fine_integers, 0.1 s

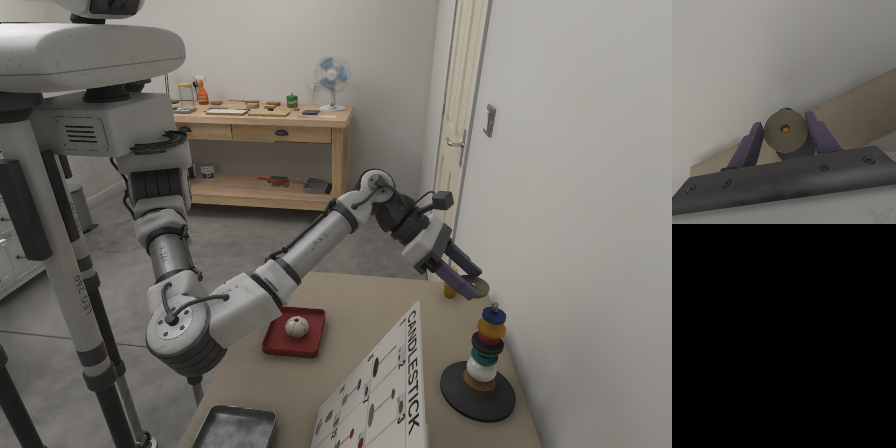R 843 -108 239, 78 -23 -58, -27 -96 1, 58. Base. Camera 695 -685 617, -13 89 -44, 99 14 0
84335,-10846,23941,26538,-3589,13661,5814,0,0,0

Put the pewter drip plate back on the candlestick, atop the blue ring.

87306,-11685,23695,26510,-3592,13713,4817,-10,0,0
